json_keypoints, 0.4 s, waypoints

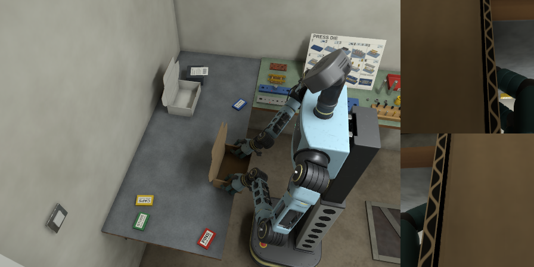R 384 -147 33, 70 -5 -71, 7 100 0, 5, tips 19 -14 128, 19 8 126, -19 6 129, -19 -14 128. L 391 73 37, 69 -3 -73, 5 100 0, 5, tips 19 13 128, 19 -8 126, -19 -8 129, -19 12 129. Base. Camera 249 813 1462, 19 -58 -79, -97 -24 -6
{"right": {"points": [299.7, -140.8, 119.0, 382.7, -159.2, 33.4, 384.4, -134.1, 33.3], "thumb": [18.6, -13.7, 127.8], "index": [18.6, 7.7, 125.9], "middle": [-18.6, 6.2, 129.1], "ring": [-18.6, -13.9, 128.2]}, "left": {"points": [308.4, 77.4, 123.9, 391.5, 85.6, 36.9, 390.2, 61.0, 36.9], "thumb": [18.7, 12.5, 128.0], "index": [18.6, -8.3, 125.5], "middle": [-18.6, -7.9, 129.1], "ring": [-18.6, 11.6, 129.0]}, "base": [0.0, 0.0, 0.000]}

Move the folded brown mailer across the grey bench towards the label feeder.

{"right": {"points": [299.1, -140.8, 141.6, 384.2, -157.2, 58.0, 385.7, -137.2, 58.0], "thumb": [18.6, -6.2, 124.5], "index": [18.6, 0.5, 121.9], "middle": [-18.6, -16.2, 115.7], "ring": [-18.6, 4.0, 119.8]}, "left": {"points": [308.5, 78.0, 146.1, 391.6, 83.8, 59.2, 390.6, 63.8, 59.2], "thumb": [18.7, 3.4, 123.9], "index": [18.6, -1.2, 121.6], "middle": [-18.6, 14.9, 115.2], "ring": [-18.6, -8.6, 118.1]}, "base": [0.0, 0.1, 0.000]}
